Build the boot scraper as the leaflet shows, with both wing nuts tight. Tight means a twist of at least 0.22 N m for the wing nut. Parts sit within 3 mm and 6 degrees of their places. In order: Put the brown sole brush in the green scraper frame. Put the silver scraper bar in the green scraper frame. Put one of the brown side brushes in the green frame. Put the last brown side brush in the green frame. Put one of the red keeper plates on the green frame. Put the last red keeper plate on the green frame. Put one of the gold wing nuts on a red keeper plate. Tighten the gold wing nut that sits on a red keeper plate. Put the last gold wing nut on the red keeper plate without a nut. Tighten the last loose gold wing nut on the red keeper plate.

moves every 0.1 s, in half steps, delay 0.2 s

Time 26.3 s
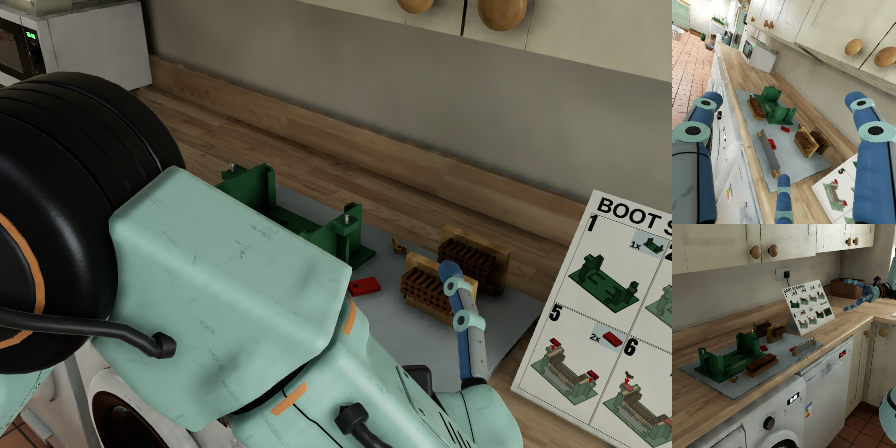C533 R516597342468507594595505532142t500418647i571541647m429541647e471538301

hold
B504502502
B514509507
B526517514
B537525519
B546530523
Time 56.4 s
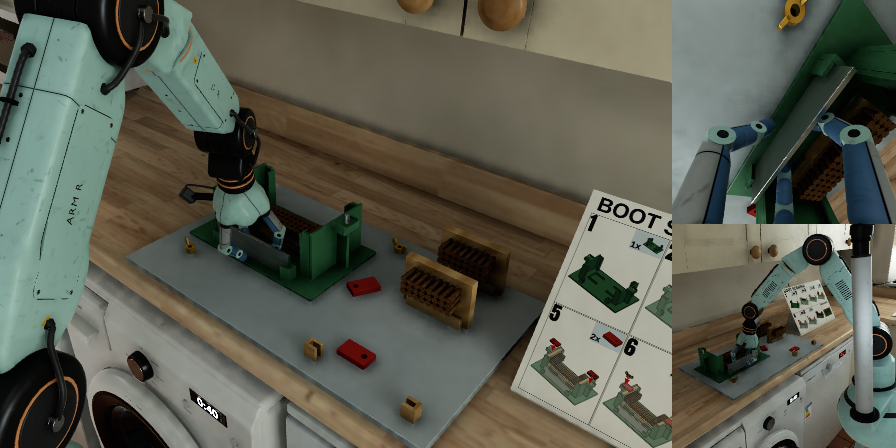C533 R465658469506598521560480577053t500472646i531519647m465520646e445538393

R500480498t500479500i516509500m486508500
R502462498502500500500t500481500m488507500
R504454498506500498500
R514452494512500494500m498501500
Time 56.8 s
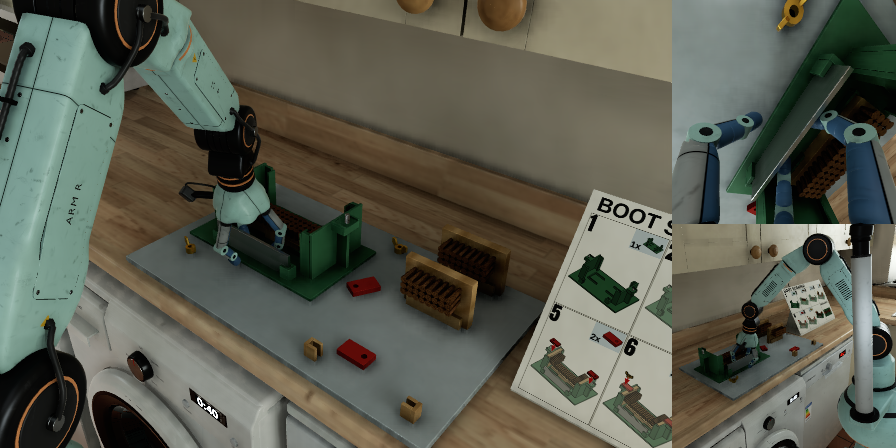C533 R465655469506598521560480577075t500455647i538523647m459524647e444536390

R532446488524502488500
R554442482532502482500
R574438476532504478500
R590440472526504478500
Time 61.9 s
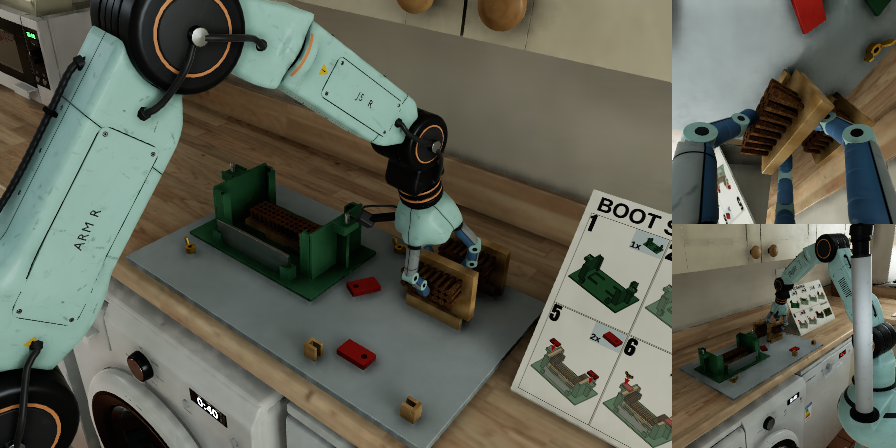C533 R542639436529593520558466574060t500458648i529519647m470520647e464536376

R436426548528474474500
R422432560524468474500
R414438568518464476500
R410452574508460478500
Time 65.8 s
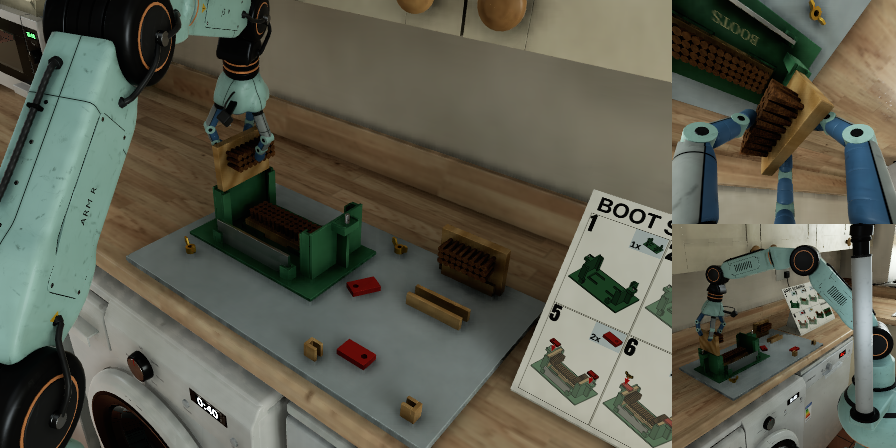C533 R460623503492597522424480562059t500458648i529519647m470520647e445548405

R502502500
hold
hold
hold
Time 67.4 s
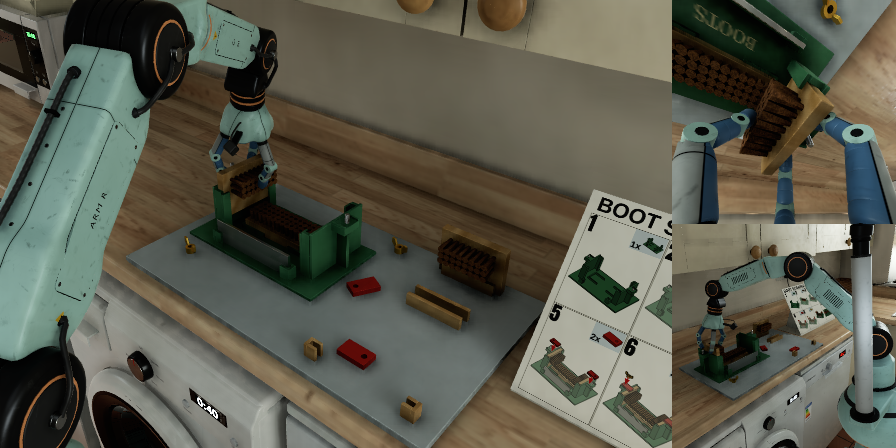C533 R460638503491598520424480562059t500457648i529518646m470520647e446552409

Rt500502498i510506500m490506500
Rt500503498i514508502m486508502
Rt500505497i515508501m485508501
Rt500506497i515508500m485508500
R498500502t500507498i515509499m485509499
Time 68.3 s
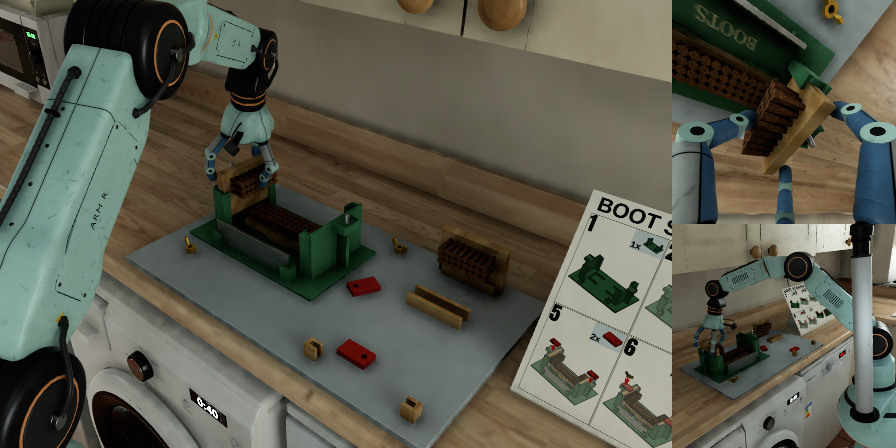C533 R461638503491598520424480562099t500459646i556534647m444535647e446552409

hold
Rt500508497
Rt500505496
Rt500499496
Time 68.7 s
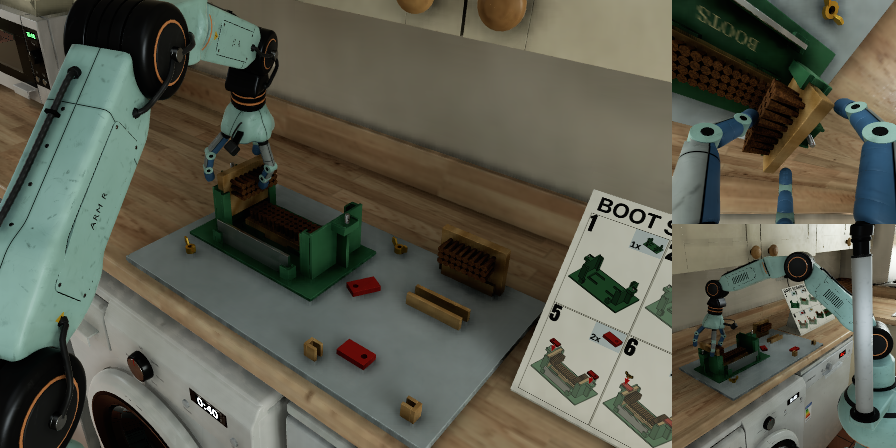C533 R461638503491598519424481562103t500459649i559536647m441537648e446552409

R496508502t500498496
R496514502t500501497
R498520502t500507497
R500524500t500506500i501500500m499499500
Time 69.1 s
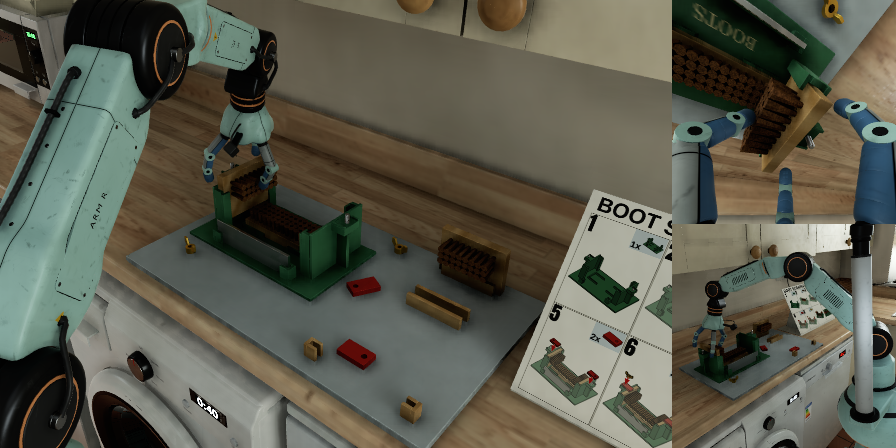C533 R460639503491598520424480562106t500456645i559536647m441537648e446552409

R500526498t500505503
R496530502t500504504
R494534504
R494536504
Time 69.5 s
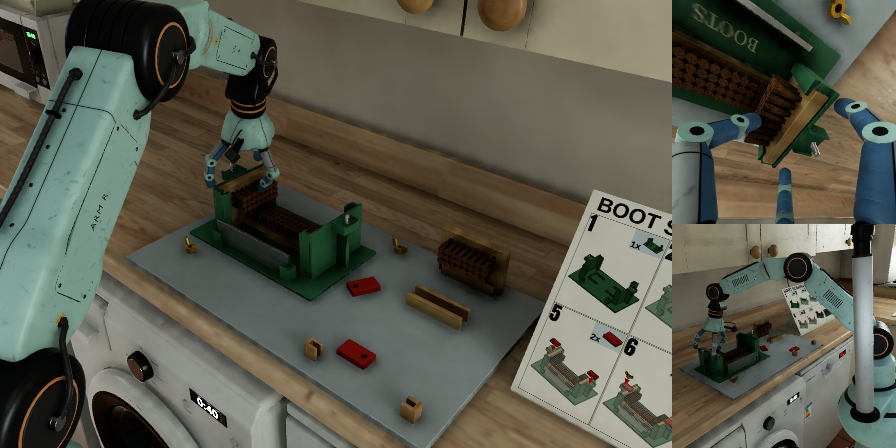C533 R461641503492598520424481562100t500464643i560536647m441536648e446553410

R496536504
R498536502
hold
hold
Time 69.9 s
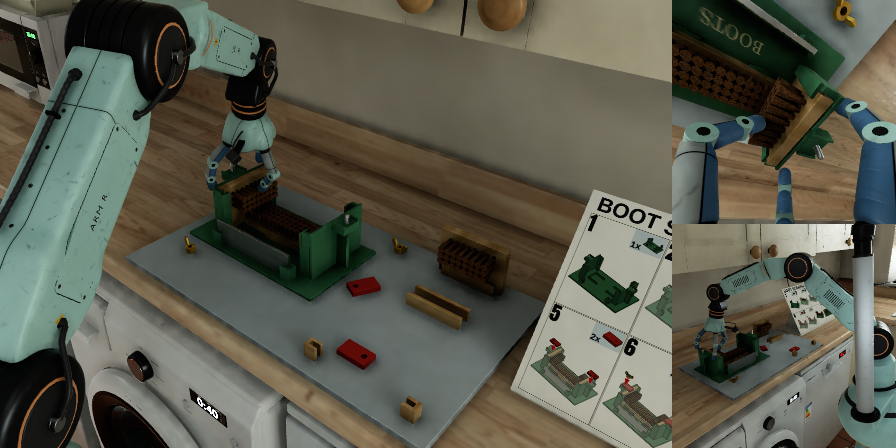C533 R462641502494598519424483562097t500470643i560536647m441536648e446553410

Ri500498500m500500499
Rm499500499
R492528506t500496503
R492512506t500499501i500499500m500500501
R492490506t500499500i501501500m499501501
R498464502506502502500t500497500i503502500m498502501
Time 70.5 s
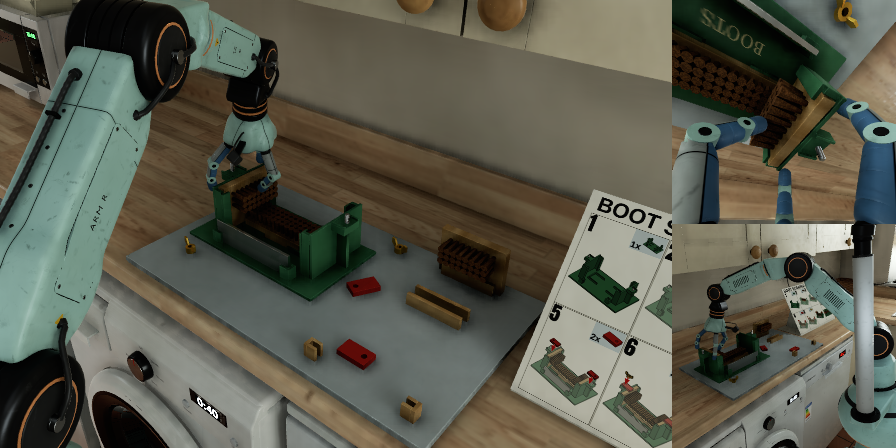C533 R462641502493598519424483563097t500470643i560536647m440536647e446553410

R510442496514506498500t500494500i505503500m496503500
R528442486524514490500t500473503i509504500m492504500
R546460480532520484500t500472503i506502500m493503499
R560474476536526482500t500475502i501499500m498500499
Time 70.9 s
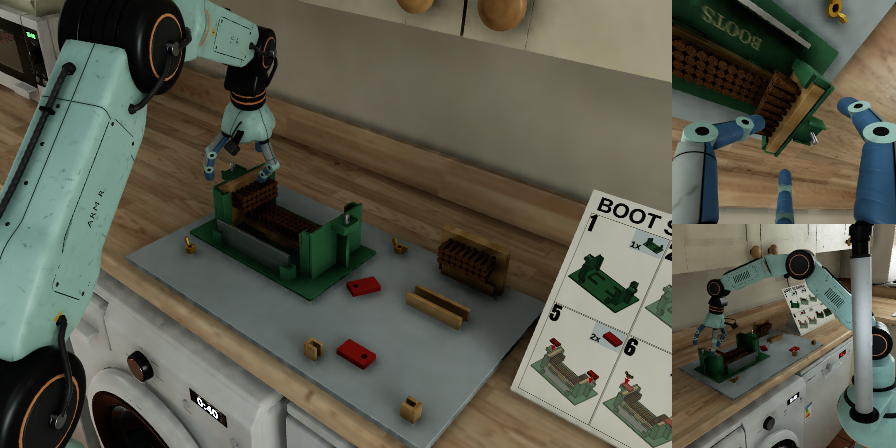C533 R463633502495597526426479564108t500464643i565539647m436539648e445545403

R574480472536532484500t500487501i495497500m503497500
R590484468534536488500i493496500m506496500
R606490462532540494500t500497500i493496500m507495500
R612494460526542502500i495497500m506496500
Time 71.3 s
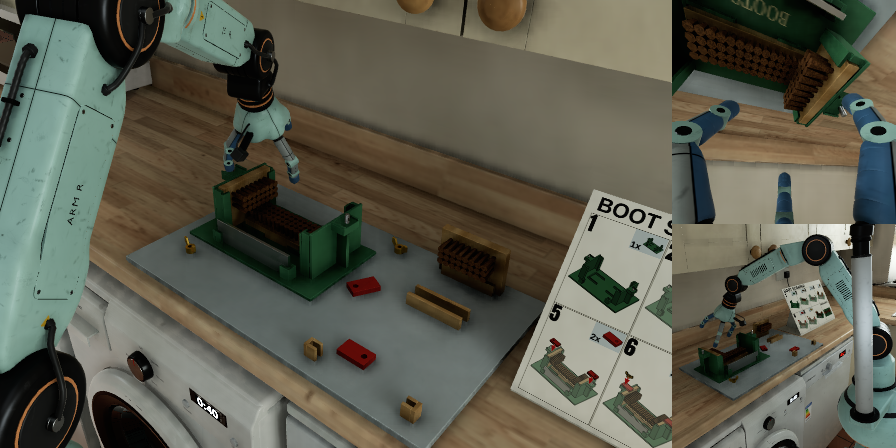C533 R478627497515586548437470572130t500434647i565538647m434539647e445536389

R614496458518542506500
R614498456514544510500
R612502452512544514500m501500499
R612506448510544518500
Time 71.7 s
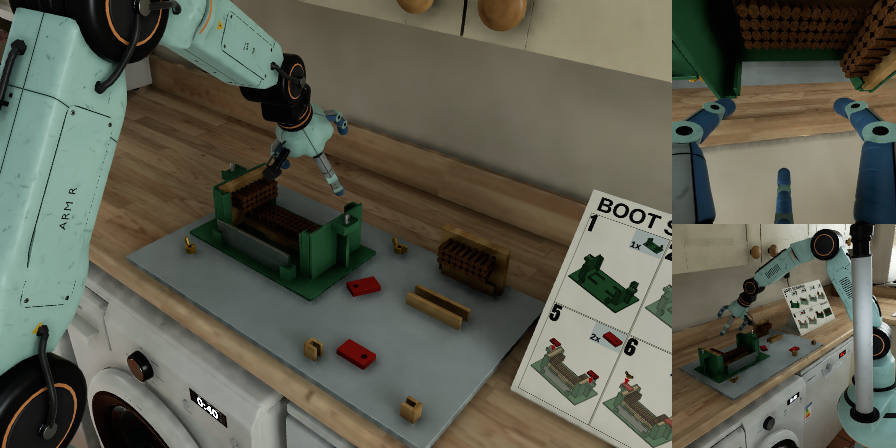C533 R502625488529577556461456581121t500432647i559535647m441534647e450534384

R610508444510542520500
R610512442510544522500
R608514440508544524500
R606514440504544532500
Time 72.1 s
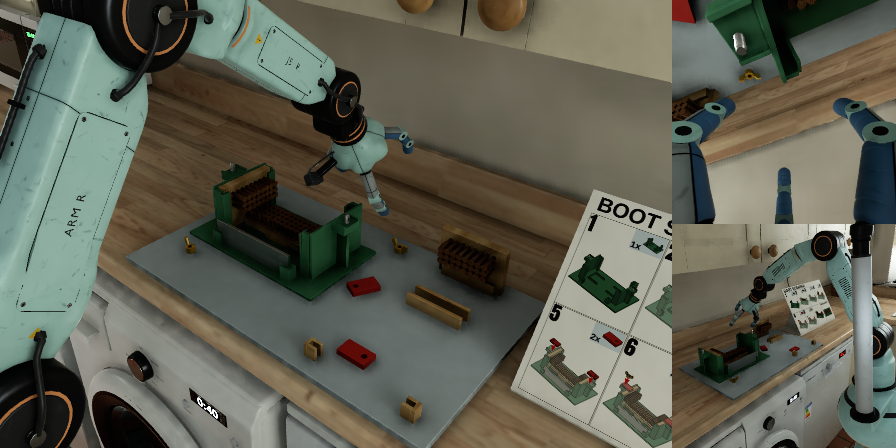C533 R523626478535577553491447584120t500432647i559535647m442534646e455535383

R606516440498544540500
R598520448490538544500
R586522456486532546500
R562522468486524540500
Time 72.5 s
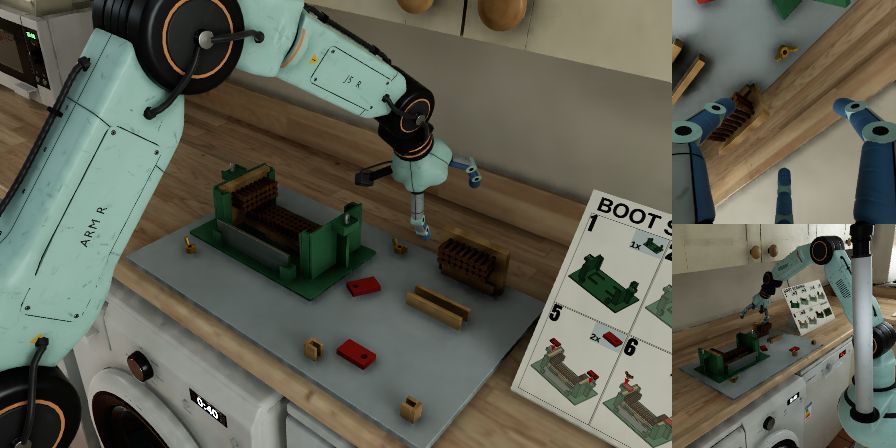C533 R549630462530586542537449578120t500432647i559535647m442534646e471544384

R540522480488516530500
R518514490492506514500
hold
R498500500500500500500
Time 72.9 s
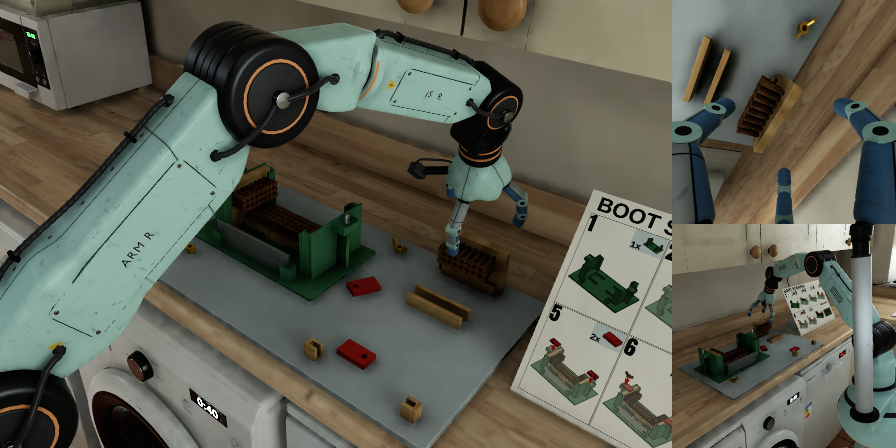C533 R560635456511595530560469574120t500432647i559535647m441534646e484556387

R498500502
hold
hold
hold
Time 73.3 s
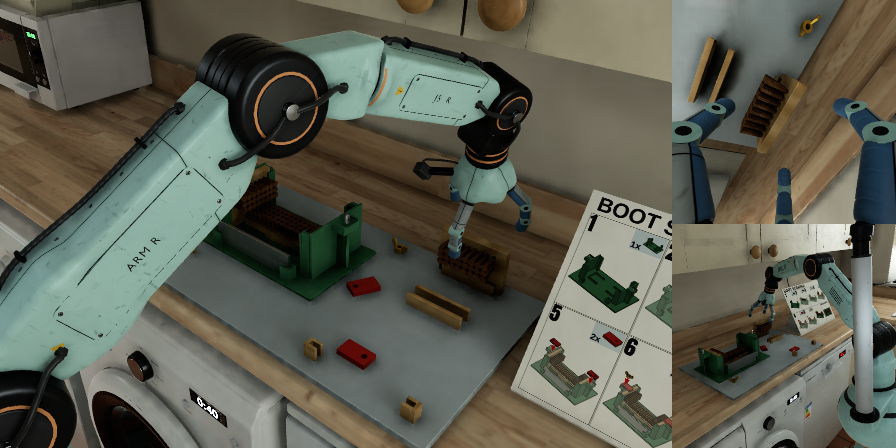C533 R560635455511595530560470574120t500432647i559535647m441534646e484557387

R500512500502500498500t500506500i496497500m506496500
R500526500t500512500i491494500m511493500
R500534500502502498500i491494500m511493500
R500538500t500507500i490495500m505497500
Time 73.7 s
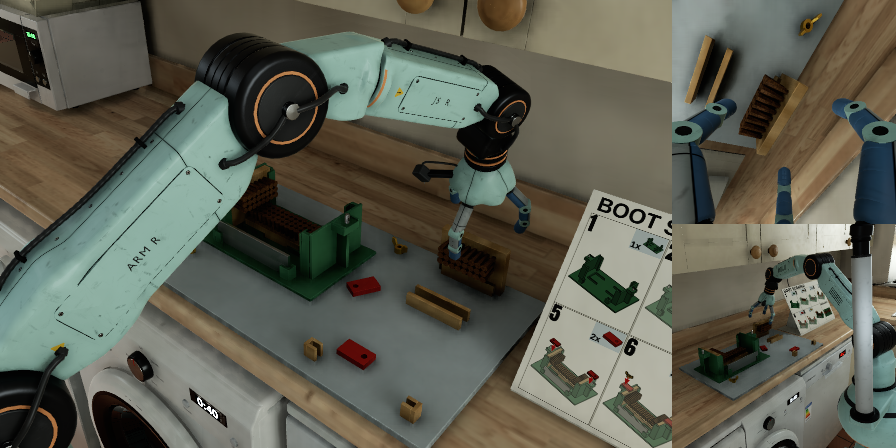C533 R560637455512595530560469574109t500438647i555532647m447531646e484557387

R500536500t500504500i496498500m504498500
R500530500t500504500i496498500
R500518500t500497500i496497500m506497500
R498512500t500506500i484491498m516491499
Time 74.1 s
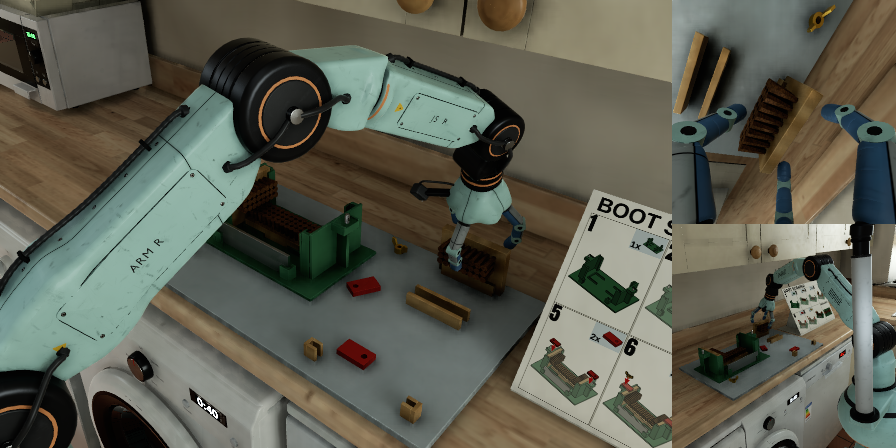C533 R560645456512594531560468573092t500446647i547527647m454527646e485558388

Rt500501500i497498500m503498500
Rt500512499i490494499m509495499
Rt500499500i508504501m492504501
Rt500498500i507504500
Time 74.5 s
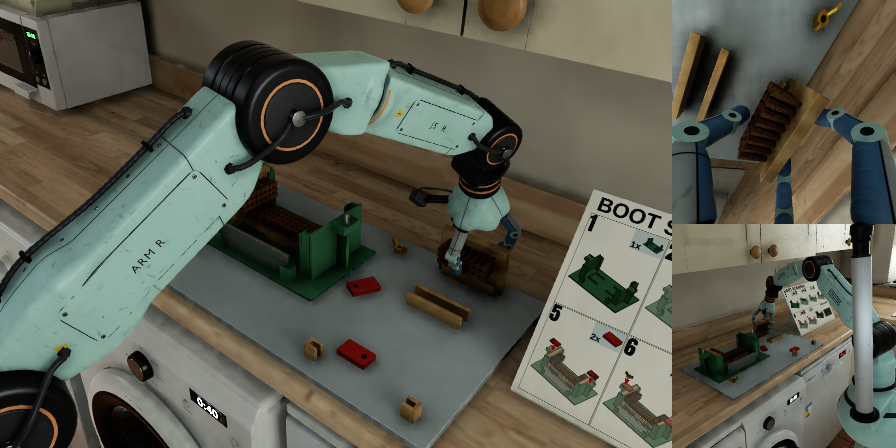C533 R560646456512594531560468573076t500450647i538522646m463522646e485558388

Rt500506500i496498500m504498500
Rt500515500i489494500m511494500
hold
Rt500512500i492494500m506496500
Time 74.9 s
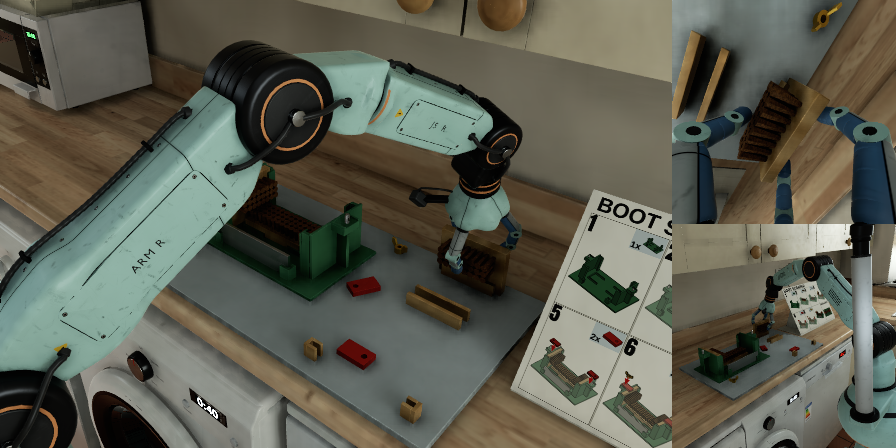C533 R560646456512594531560468573069t500457647i537522647m464521647e485558388

Rt500517498i490491498m507494499
Rt500521496i489488497m508491498
Rt500524493i490485496m509488496
Rt500524493i492482496m508486496
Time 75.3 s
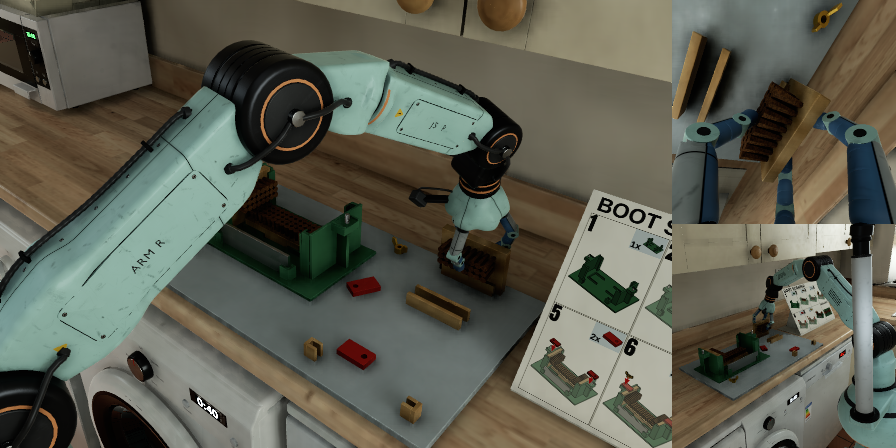C533 R560646455512594531560468573062t500459648i531522647m468521647e485558388

Rm507484496
hold
hold
R502482500
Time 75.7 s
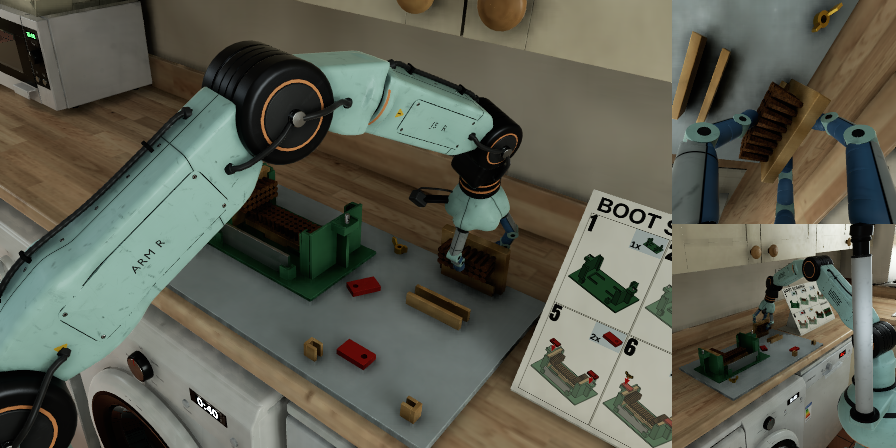C533 R560646456512594531560468573060t500459648i531521647m470520647e485559388

R500462500
R492450502506506492500
R482446502512512484500
R464450502520522478500
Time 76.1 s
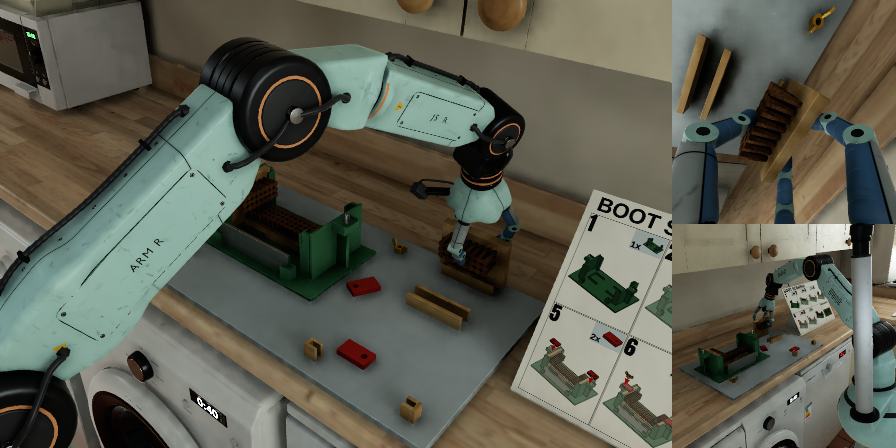C533 R560640456514594532561466572060t500458648i530520647m470519647e483555387

R450452500528532476500
R428448500536542484500
R412444502540548496500
R400444506538552512500
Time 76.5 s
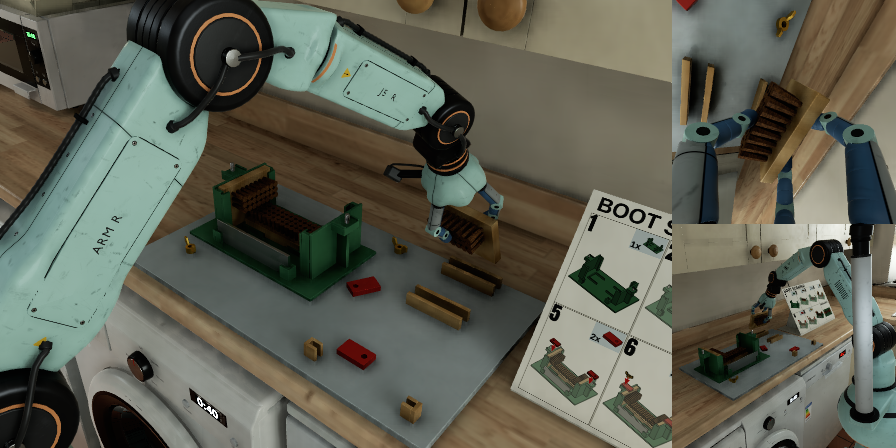C533 R552631457534584541566447553060t500458648i530520647m470519647e471543382

R396446510536552528500
R394450510534554538500
R392458512528556542500
R394466518516556546500
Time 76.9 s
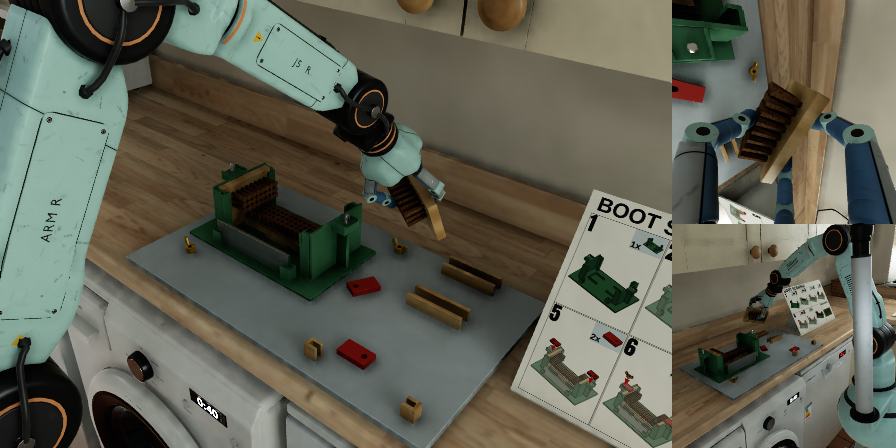C533 R528617459543576549587450502060t500458648i530520647m470519647e449528371

R404476524502558546500
R424488532488556544500
R442502538478550538500
R456516538472544532500
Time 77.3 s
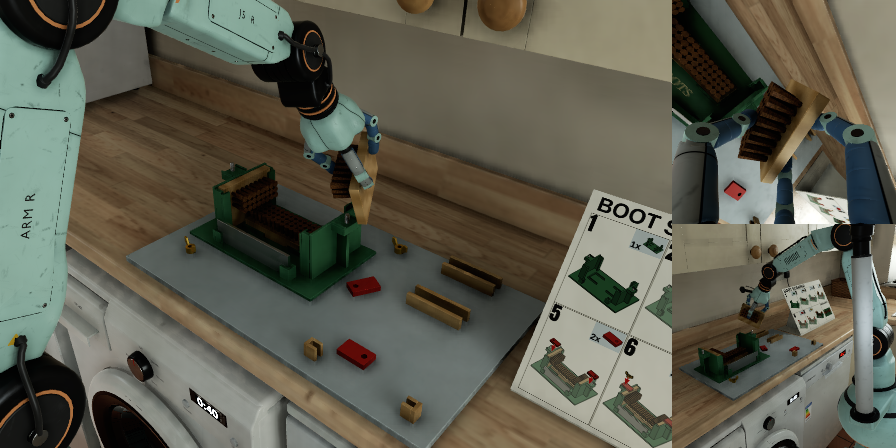C533 R507612464536586536590478462060t500458648i530520647m470519647e444527370

R468526536470540526500
R478530528472532518500
R486528520476522512500
R494518510486512506500
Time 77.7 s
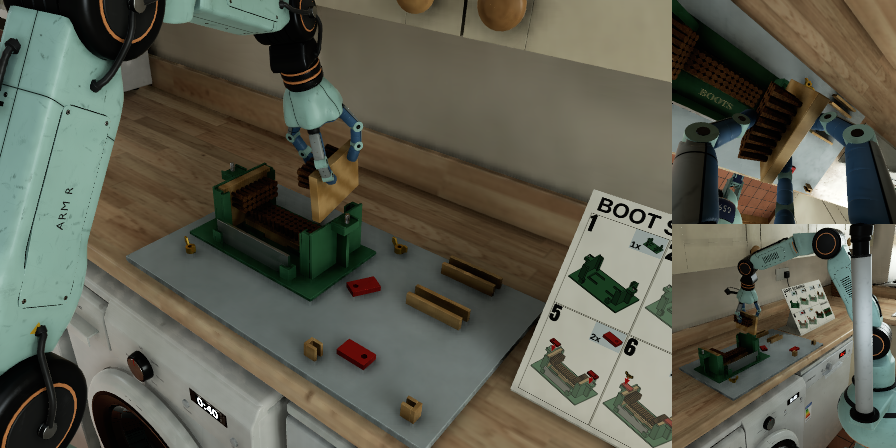C533 R500617470525596508578484440060t500458648i530520647m470519647e449536388

R498506502494504502500
hold
hold
hold
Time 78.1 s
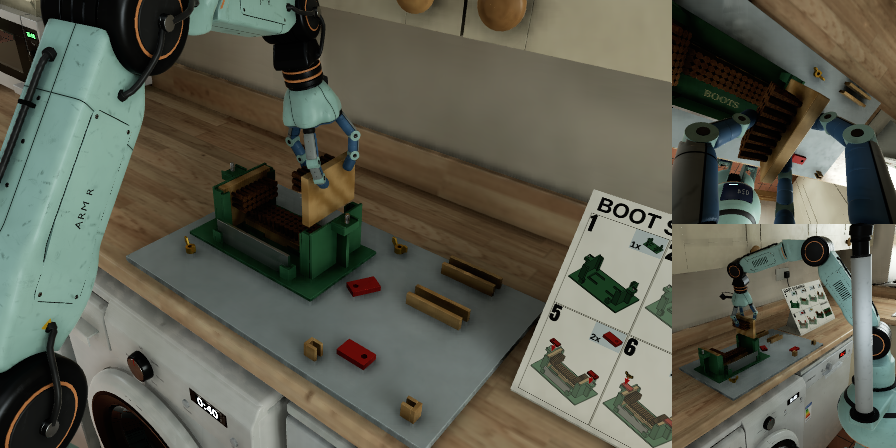C533 R499620471523597500575482437060t500458648i530520647m470519647e450539393

hold
hold
R502504500
R504508500502500498500
R504510498
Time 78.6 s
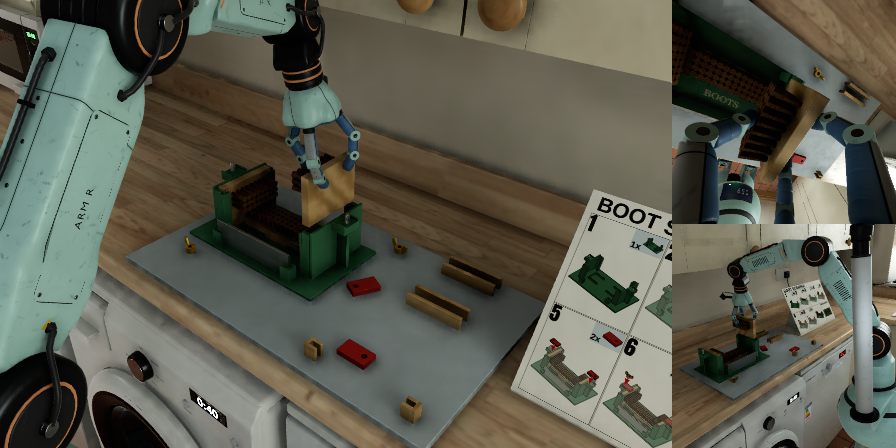C533 R499620471523597500575482437060t500458648i530520647m470519647e450539393

R502510498
R502506496
R504504492
R504504494498500500500
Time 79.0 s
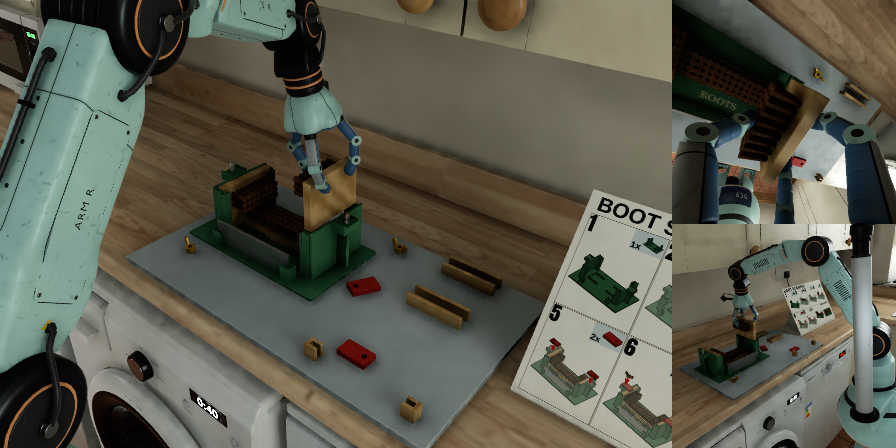C533 R499622471523597501575482437060t500458648i530520647m470519647e450539393

R502506500496500502500
R502508504496500504500
R504512506496500504500
hold
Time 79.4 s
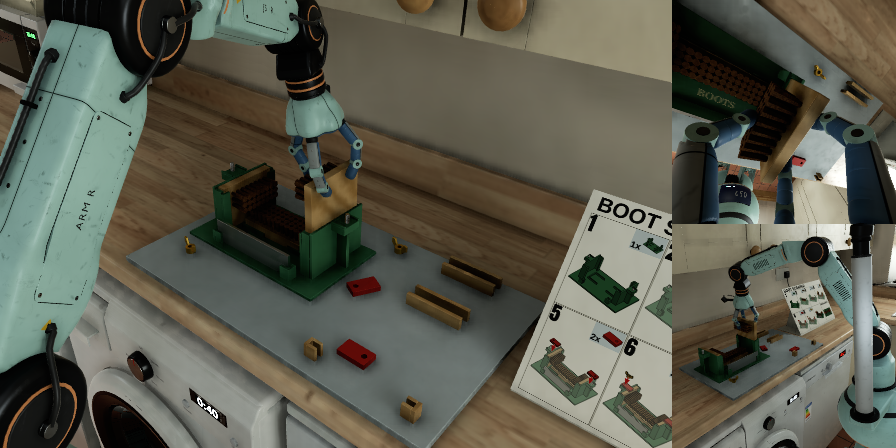C533 R500624470522598499575482437060t500458648i530520647m470519647e451540394

R500504502
hold
hold
hold
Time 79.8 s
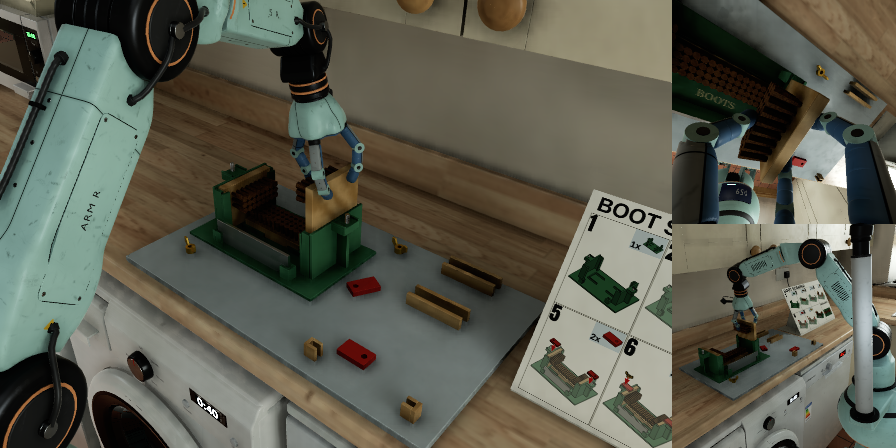C533 R500625471521598497576482437060t500458648i530520647m470519646e452542395

R498508500498500500500
R498520500
R500532500
R502538498
R502538498
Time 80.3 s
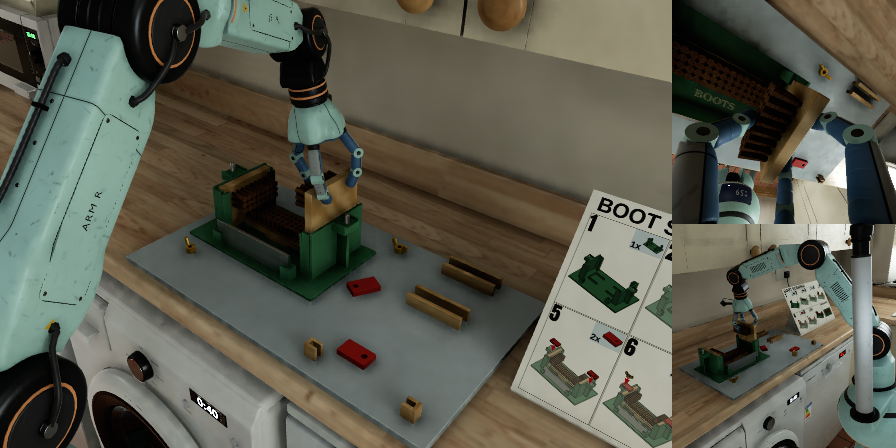C533 R500629471521598496576481437060t500458648i530520647m470519647e452543396

R500534500
R500524500
R500512500
R500504498
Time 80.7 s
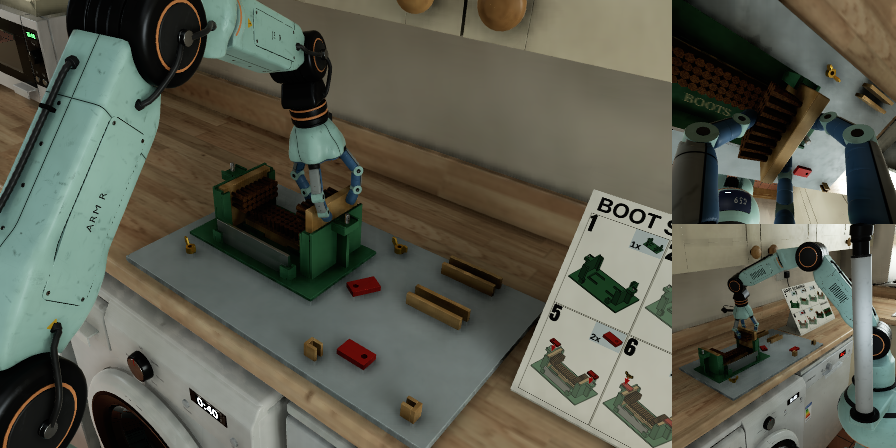C533 R500636471521598496576481437060t500458648i530520647m470519647e453544398

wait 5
R502498498
hold
hold
Rt500504498i510506500m490505500
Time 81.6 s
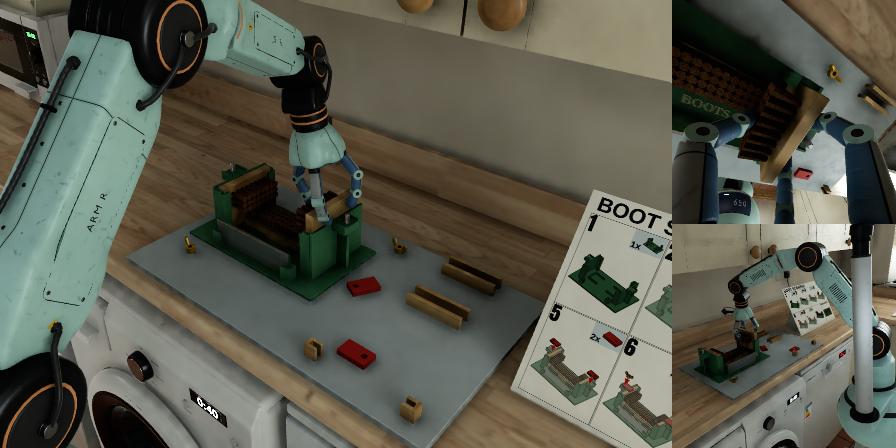C533 R500637471521598497576482437060t500458648i530520647m470519647e453544398

Rt500506497i515508502m486508502
Rt500509495i515508501m485508501
Rt500511496i515508500m485509500
R502500498t500513496i515509498m485509498
Rt500514498i512507499m487508499
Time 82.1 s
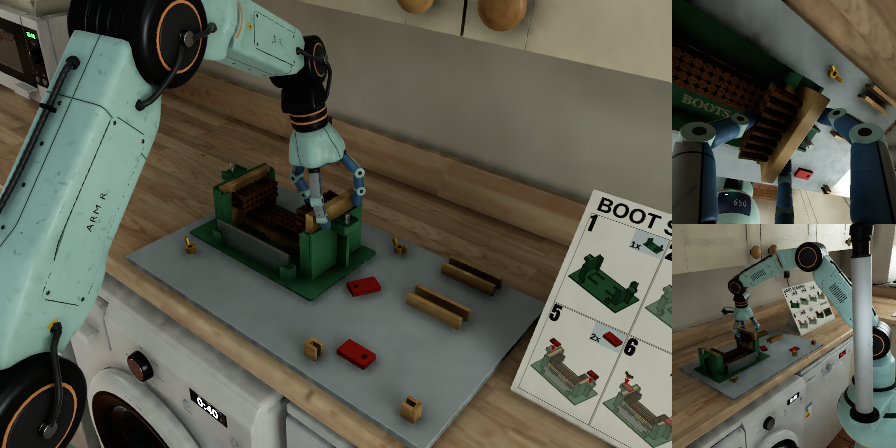C533 R500637471521598497576482437080t500459645i544527649m457526648e453544398

Rt500515499i508505499m491505499
Rt500512501i504503500m494503500
Rt500511501
Rt500510501
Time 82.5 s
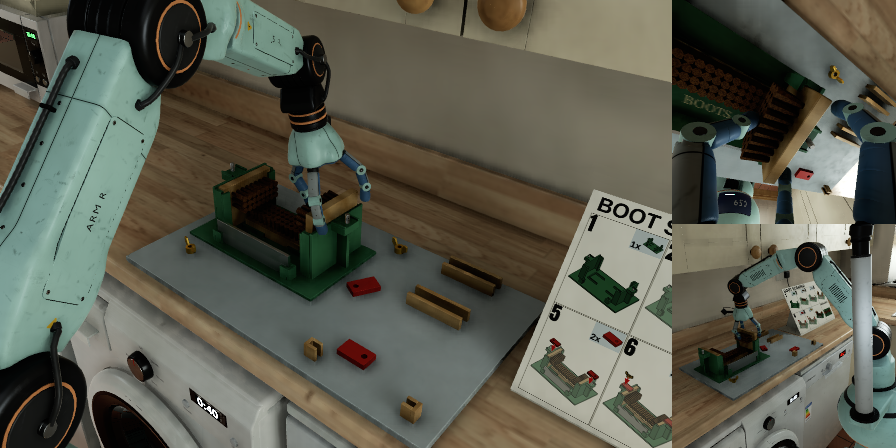C533 R500637471521598497576482437100t500462646i558535648m442535647e453544398

Rt500510499
Rt500510496
Rt500505496
R506508494t500500496
